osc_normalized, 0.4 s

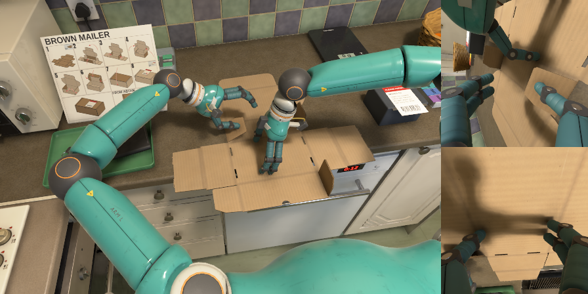R 454 36 965, -3 26 -96, -100 -3 2, 97, tips 0 -56 145, 12 60 146, -12 56 147. L 561 68 1018, 1 -80 -60, -24 58 -78, 65, tips 0 41 145, 12 -41 146, -12 -41 146. Base. Camera -15 184 1617, 62 -5 -79, -14 -99 -5

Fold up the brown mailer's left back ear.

[0.000, 0.000, 0.000, 0.000, 0.000, 0.000, -0.25, 0.000, 0.028, -0.002, 0.000, -0.030, 0.002, 0.000, -0.031, 0.002, 0.004, -0.085, -0.133, 0.079, 0.011, 0.017, -0.01, 0.000, 0.000, 0.000, 0.000, 0.000, 0.000, 0.000, 0.000, 0.000, 0.000, 0.000, 0.000]
